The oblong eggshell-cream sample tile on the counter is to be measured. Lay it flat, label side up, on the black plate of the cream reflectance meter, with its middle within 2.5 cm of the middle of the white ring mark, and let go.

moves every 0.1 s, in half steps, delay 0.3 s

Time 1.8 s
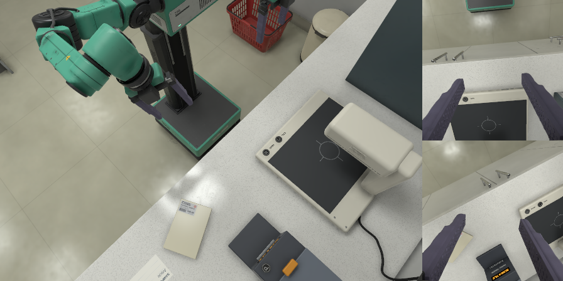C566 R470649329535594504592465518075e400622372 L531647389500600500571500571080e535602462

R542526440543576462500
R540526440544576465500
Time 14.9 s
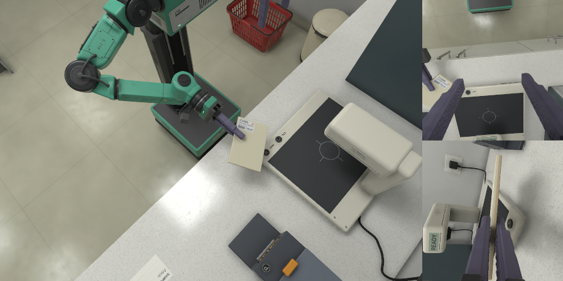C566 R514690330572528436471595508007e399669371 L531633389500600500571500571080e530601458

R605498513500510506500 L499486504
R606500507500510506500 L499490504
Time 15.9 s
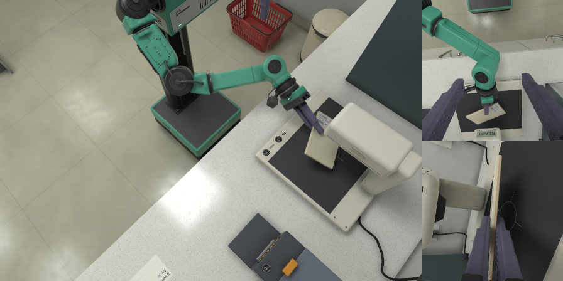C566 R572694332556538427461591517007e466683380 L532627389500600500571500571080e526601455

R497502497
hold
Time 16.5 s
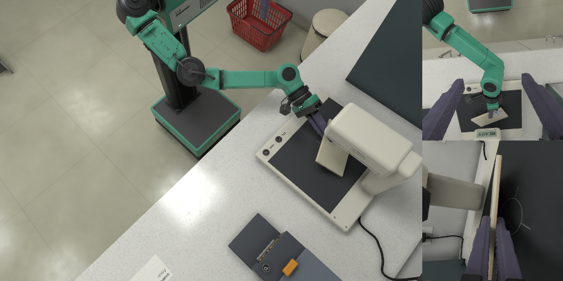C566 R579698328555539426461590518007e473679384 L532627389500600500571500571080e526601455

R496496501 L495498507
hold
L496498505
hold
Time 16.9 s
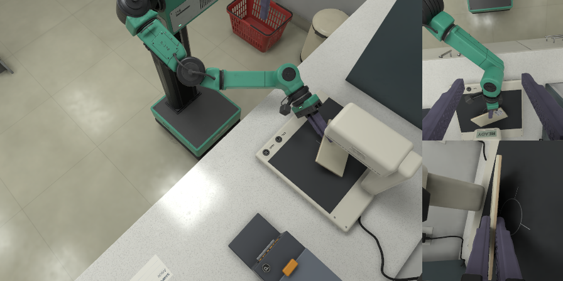C566 R579698328555539426461590518007e473679384 L532627389500600500571500571080e526601455

hold
R497498501500500500529
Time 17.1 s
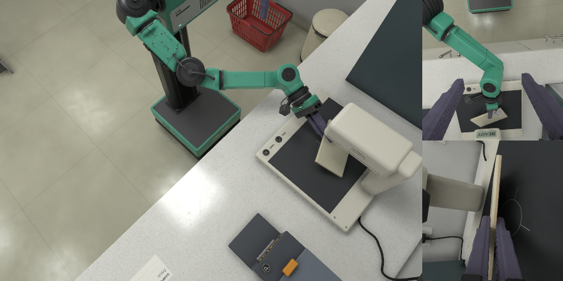C566 R578698328555539426461590518007e473679384 L531627390500600500571500571080e526600456

hold
R497496503
hold
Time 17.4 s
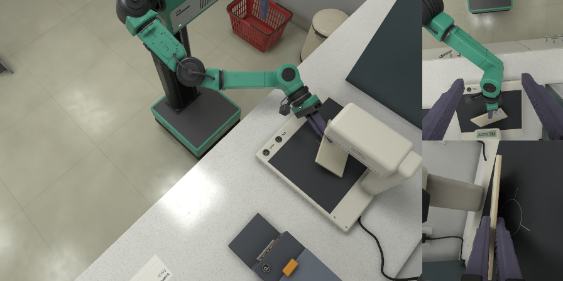C566 R578698328555539426461590518007e473679384 L531627390500600500571500571080e526600456

hold
R494500504506502502500
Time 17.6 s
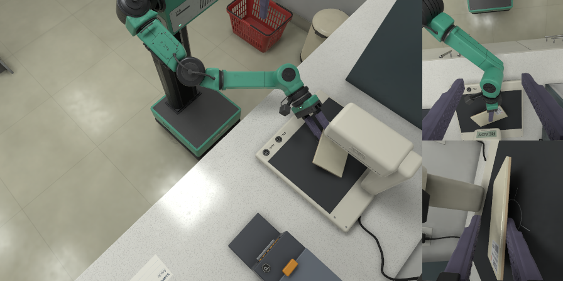C566 R578698328555539426461590518036e473679384 L531627390500600500571500571080e526600456

R489504509512504502500
R484506516523508502500
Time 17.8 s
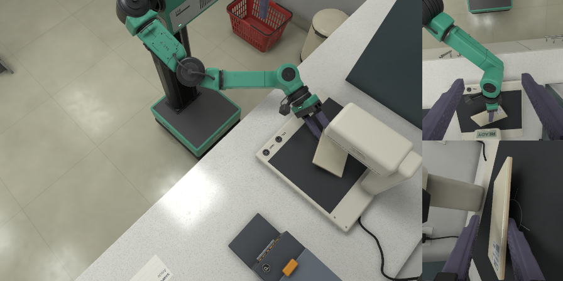C566 R578698328555539426461590518036e473679384 L531627390500600500571500571080e526600456

R479510518531510502500
R480508521532510505500
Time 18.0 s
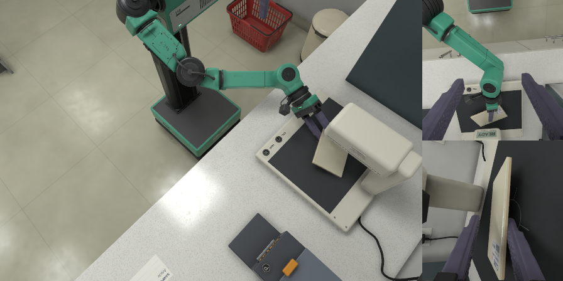C566 R578698328554541427460590520036e473679384 L531627390500600500571500571080e526600456

R479506523532510505500
R475500529525508502500
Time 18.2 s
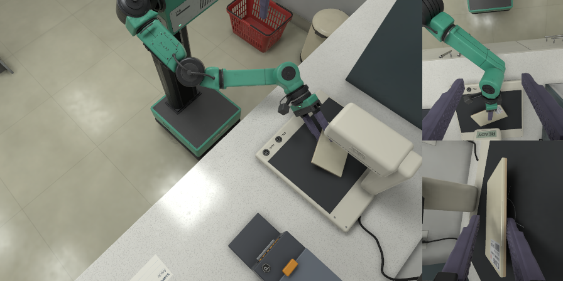C566 R576699329552547429461587528036e473679384 L531627389500600500571500571080e526600456

R470496538514504503500
R460486549506502502500e475522491
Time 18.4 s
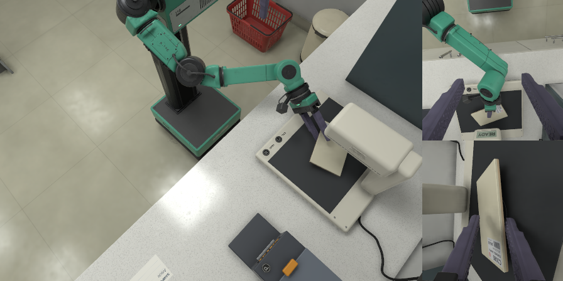C566 R574701331549556433460583540036e473679384 L531627390500600500571500571080e526600456

R451472561502502501500
R450466565
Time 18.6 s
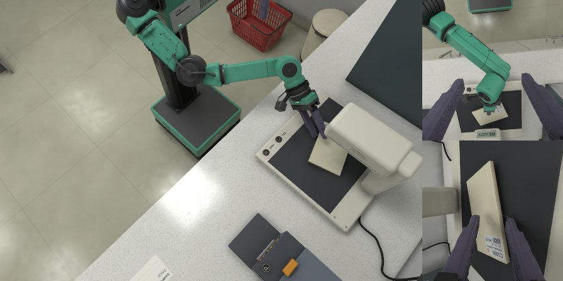C566 R572701334546563438461578550036e473679384 L531627390500600500571500571080e526600456

R453462562
R465470547
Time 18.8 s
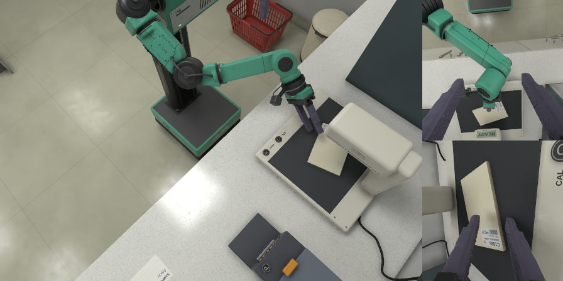C566 R568700340546565439461576552036e470682384 L531627390500600500571500571080e526601456

R479480531
R491490514
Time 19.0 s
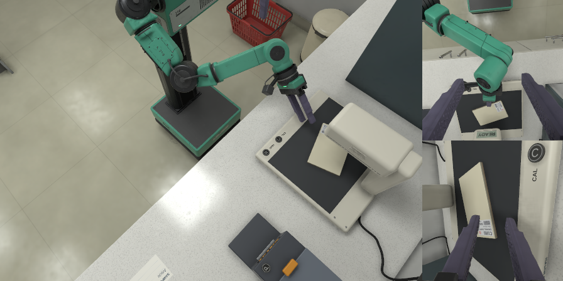C566 R562696347546565439461576552036e467685383 L531627390500600500571500571080e526601456

R496496505
hold
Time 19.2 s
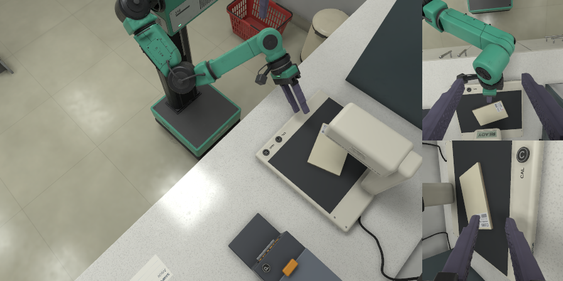C566 R558693352546565439461576552036e466687384 L531627390500600500571500571080e526601456

hold
hold
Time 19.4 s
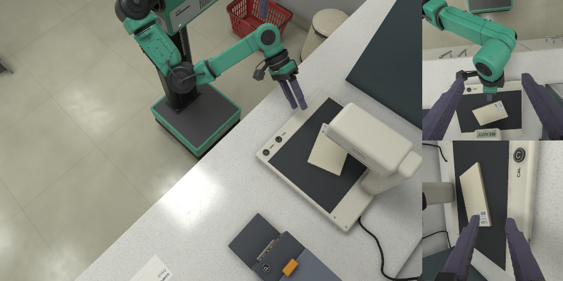C566 R557691354545565439461576552036e466687384 L531627390500600500571500571080e526601456

hold
hold
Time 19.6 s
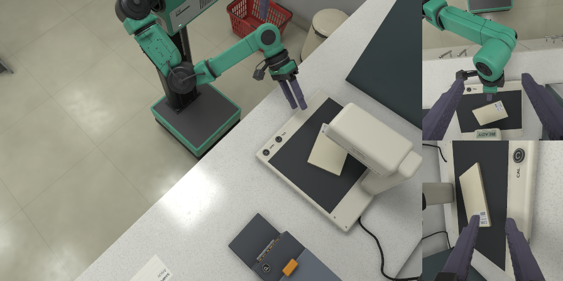C566 R557691354545565439461576552036e466687384 L531627390500600500571500571080e526601456

hold
hold
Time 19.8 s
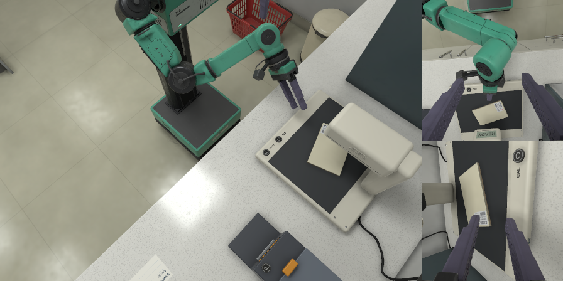C566 R557691354545565439461576552036e466687384 L531627390500600500571500571080e526601456

hold
hold
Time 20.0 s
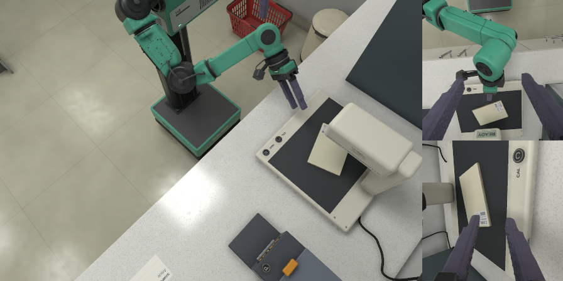C566 R557691354545565439461576552036e466687384 L531627390500600500571500571080e526601456

hold
hold
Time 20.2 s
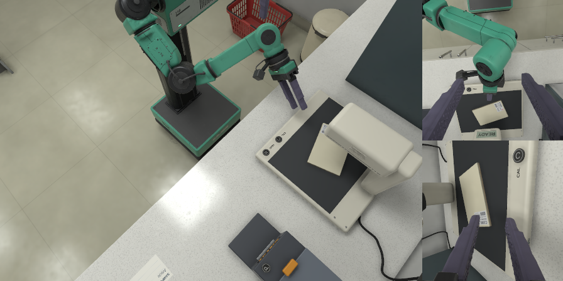C566 R557691354545565439461576552036e466687384 L531627390500600500571500571080e526601456

done
